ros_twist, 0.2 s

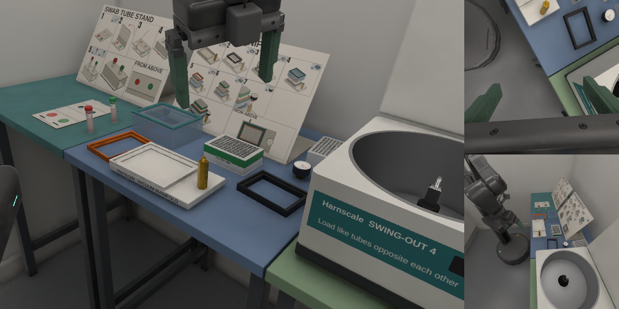R 501 -154 1138, 13 28 -95, 95 22 20, 110. Base. Camera 368 -595 1281, 29 84 -47, 96 -28 9

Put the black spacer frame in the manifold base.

twist: {linear: {x: 0.075, y: 0.096, z: -0.001}, angular: {x: 0.52, y: -0.33, z: -0.97}}
gripper: {position: 0.110}
cmd_vel: {linear: {x: 0.000, y: 0.000}, angular: {z: 0.00}}
